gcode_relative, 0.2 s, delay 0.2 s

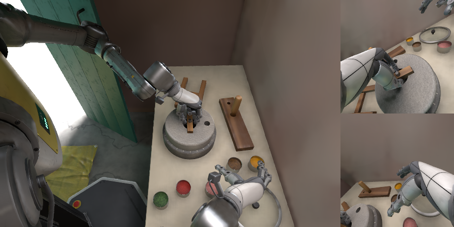R 509 -318 923, 50 65 -57, 79 -61 0, 104, tips 9 -10 133, 26 112 135, 7 113 135, -11 44 71. L 534 -59 848, -9 -15 -98, -80 60 -2, 15, tips 15 -29 134, 16 -73 136, 7 -47 73, -11 -44 67. Base. Camera 209 -418 1504, 34 52 -78, 81 -58 -4

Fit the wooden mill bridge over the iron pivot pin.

T2 G91 G1 X1.2 Y2.6 Z15.3 A0.0 B0.0 C0.0 S20.9
T2 M100 (thumb) -1.2 1.4 0.5
T2 M100 (index) -0.1 -1.7 -0.3
T2 M100 (middle) 0.0 -1.1 1.0
